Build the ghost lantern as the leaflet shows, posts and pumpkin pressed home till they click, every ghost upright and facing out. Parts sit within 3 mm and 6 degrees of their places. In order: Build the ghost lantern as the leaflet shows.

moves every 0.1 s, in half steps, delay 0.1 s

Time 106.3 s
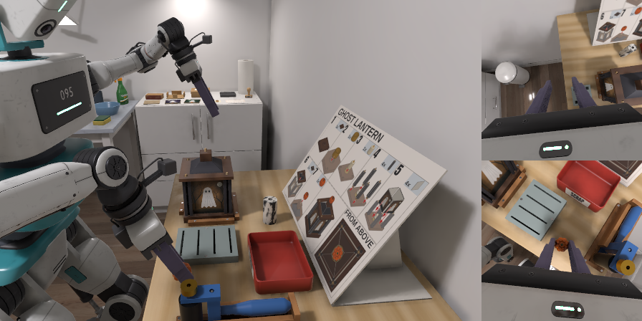C524 R474608369534592520550500414035e413543289 L481566496544590504509500400053e412530553

R506432573
R507434579500502500500
R507436582
R508438583500502500500
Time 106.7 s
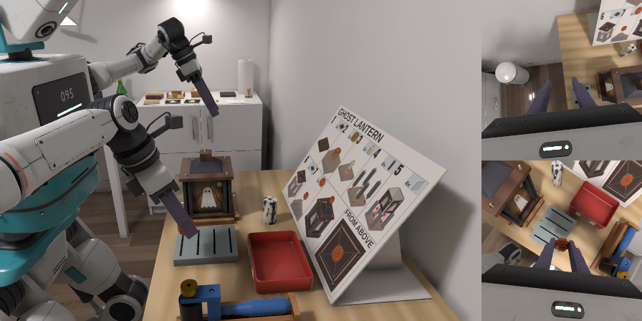C524 R475593385535592519549500413035e429536298 L481565496544590504509500400053e413530553

R507442585
R506444586e559456578
R507446587503502500500
R507448587
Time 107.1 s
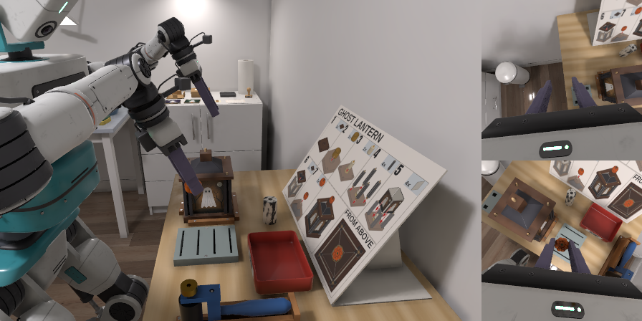C524 R476580404534592519548500413035e444528315 L481565496544590504509500400053e413530553

R509450589
R509452592500502500500
R507458590
R507468585
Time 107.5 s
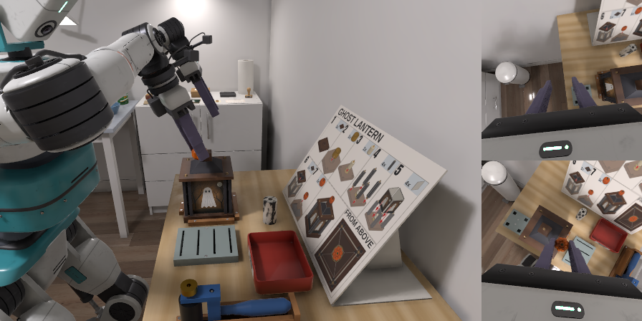C524 R478571421534592518547500412035e453520335 L481566496544590504509500400053e413530553

R506486565
R504500544503500497500
R502504521
hold
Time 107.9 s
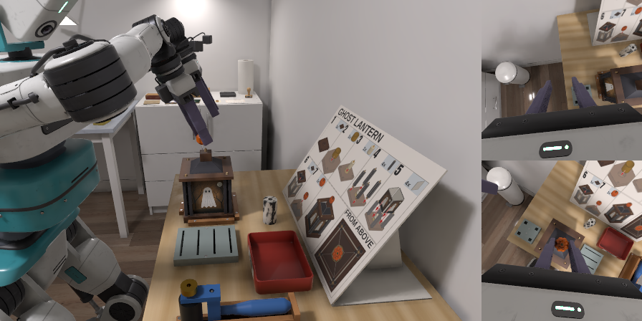C524 R479567437535592518547500412035e455516350 L481566496544590504509500400053e413530553

hold
hold
hold
R503506500
R504512501
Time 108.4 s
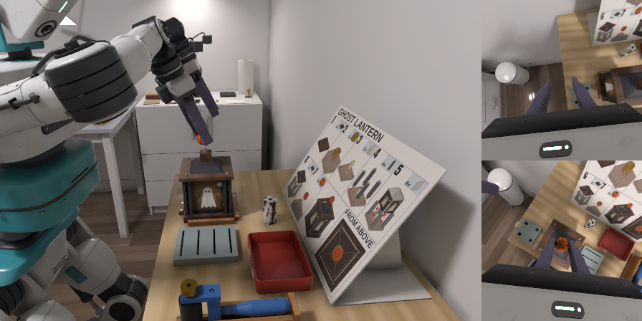C524 R479567437535592519547500412035e456517350 L481566496544590504509500400053e412530553

R501516501
R500518500
R500518500
R500518500
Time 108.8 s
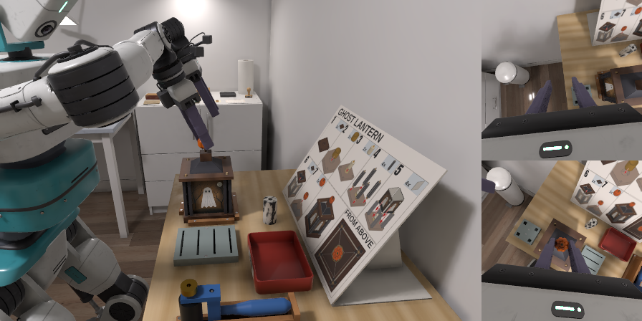C524 R480570437535592519547500412035e456518350 L481566496544590504509500400053e412530553

R500512500
hold
hold
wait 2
R500514500
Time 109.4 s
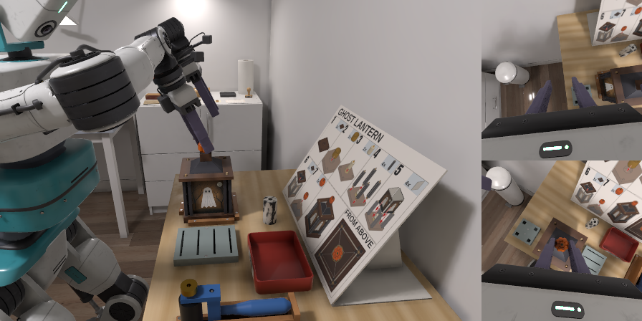C524 R480572437535592519547500412035e456519350 L481566496544590504509500400053e412530553

R500524500
R500526500
R499522499
R499508499
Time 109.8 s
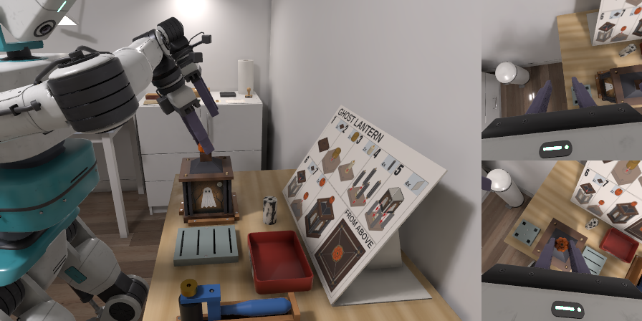C524 R480573437537591520547500412035e456520349 L481565496544590504509500400053e412530553

R499494499
R500490500
R500490500
hold
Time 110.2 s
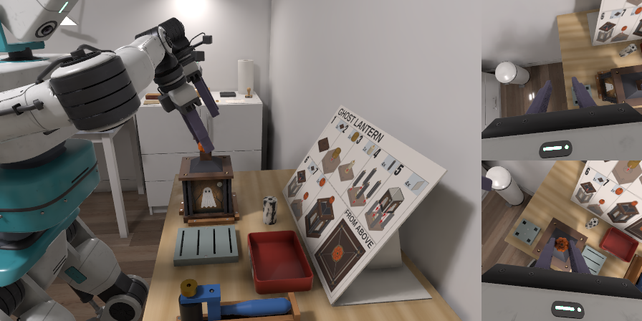C524 R480572437535592519547500412035e456519350 L481566497544590504509500400053e413530553

hold
hold
R500504500
R500508500499500501519
R500508500
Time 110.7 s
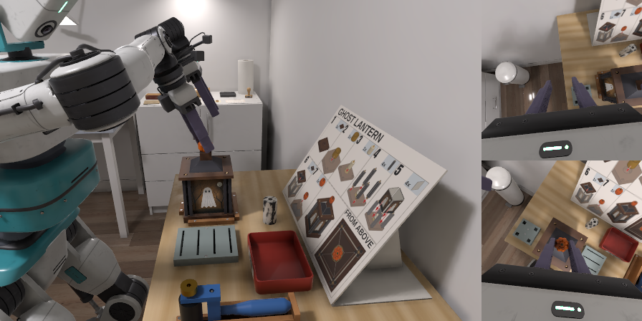C524 R480572437535592519547500412035e456519350 L481566496544590504509500400053e413530553

hold
hold
hold
hold
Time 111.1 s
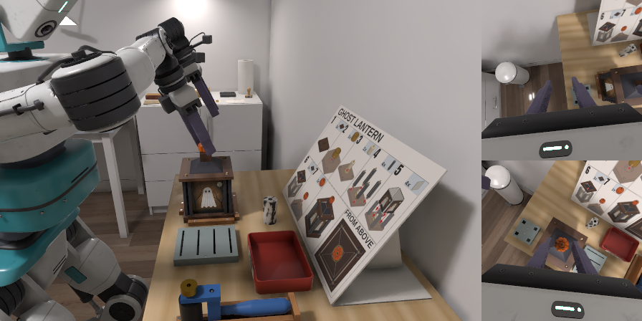C524 R480573437534592518547500412054e456520350 L481566496544590504509500400053e413530553

R500496500
R500476500
R498456496501498499540
R492444479501498499540 L500500500
R485442457500500500540
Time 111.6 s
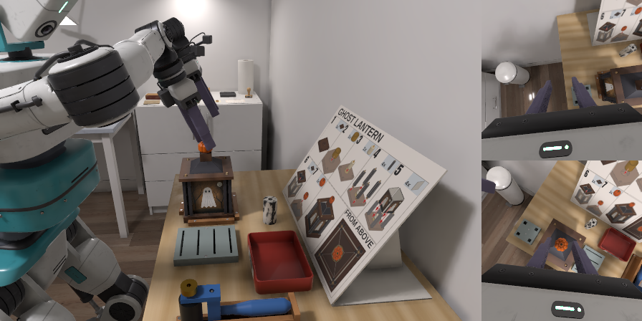C524 R480568437535592519547500412054e456517350 L481566497544590504509500400053e412530553

R477454433500500500540
R470472417499500501540
R469484410
R468492407e465502414
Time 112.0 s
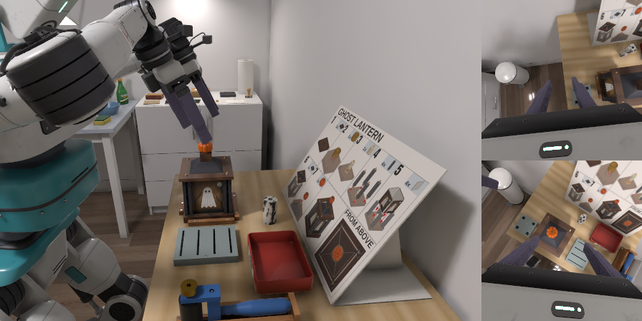C524 R475558423535592519548500412127e452514337 L481566496544590504509500400053e412530553

R469496410
R470500417
R477502433
R485502454
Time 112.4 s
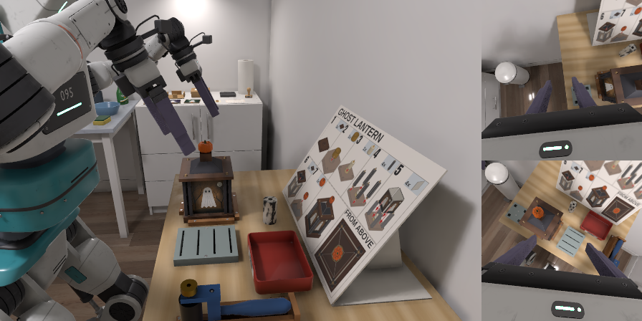C524 R468556404535592519548500412128e443516318 L481566496544590504509500400053e412530553

R492500479
R497502494
hold
hold
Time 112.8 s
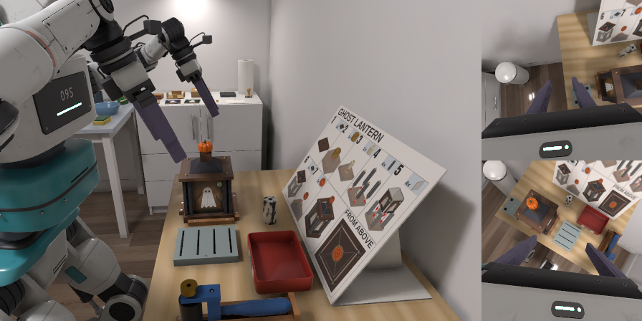C524 R466557397535592519548500412128e440517313 L481566496544590504509500400053e412530553

R500500500
hold
hold
hold
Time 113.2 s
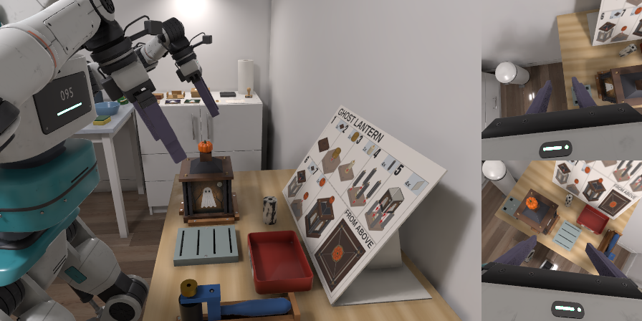C524 R466557397534592519548500412128e440517313 L481566496544590504509500400053e412530553

hold
hold
hold
hold
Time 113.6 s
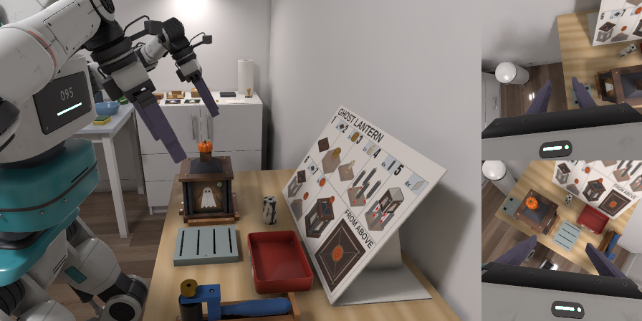C524 R466557397534592519548500412128e440517313 L481566496544590504509500400053e413530553

done
